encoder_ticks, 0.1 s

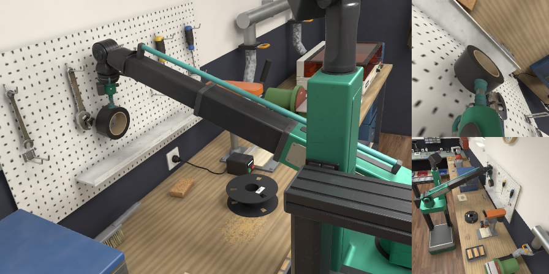R joints -92 110 231 236 0 -101 -54, 26 921 460, 0 16 -99, -57 -81 -13, 0. Torso joints 685. Camera -778 -4 880, 74 51 -43, 53 -84 -10
1007,3301,231,236,2047,901,1436,0,685

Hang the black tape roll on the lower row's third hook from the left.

1008,3313,214,218,2046,890,1435,0,685
